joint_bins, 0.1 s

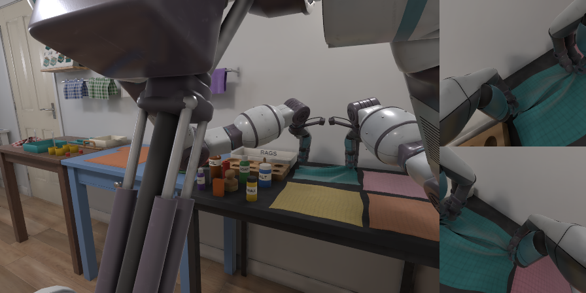R joints 56 23 -26 91 19 -78 25, 836 -200 840, 0 -1 -100, 100 0 0, 0, tips 22 51 152, 31 68 154, 6 64 153. L joints 65 12 -44 85 13 -79 43, 835 -15 837, 1 -1 -100, -100 0 -1, 0, tips 17 -55 149, 30 -59 154, 6 -64 153. Torso joints 481. Base. Camera -241 -165 1120, 86 46 -21, 47 -88 -1

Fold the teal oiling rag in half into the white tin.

128 128 128 128 128 128 128 0 128 128 128 128 128 128 128 128 128 128 128 128 128 128 128 128 0 128 128 128 129 125 128 128 128 128 128 128 128 128
